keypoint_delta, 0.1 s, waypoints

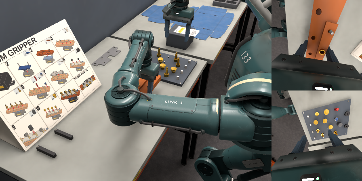R 168 530 1080, 1 100 0, -89 0 46, 74. L 20 635 848, -1 100 2, -90 -2 44, 58. Base. Camera 699, 0 60 80, 100 0 0

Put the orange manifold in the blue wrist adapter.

R501500500499500501499500500 L499502499513502497494499502 B500500499
